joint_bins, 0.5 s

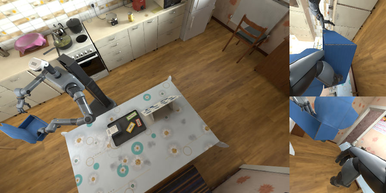R joints -8 56 6 132 57 -60 5, 517 -300 166, 20 10 -97, 88 41 23, 46, tips 16 16 124, 26 78 125, 6 78 124, -15 79 121. L joints 28 62 -40 123 52 -31 -39, 595 102 162, 72 -10 -68, -1 99 -15, 3, tips 17 -33 123, 24 -53 125, 6 -53 124, -13 -52 120. Torso joints 596. Base. Camera 155 1155 1403, -34 -29 -89, -54 84 -7

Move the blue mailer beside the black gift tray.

129 128 126 127 127 128 129 123 128 128 128 128 128 128 128 128 128 128 128 128 128 129 128 127 130 129 127 0 128 128 128 128 128 128 128 128 128 128 128 128 128 128 128 158
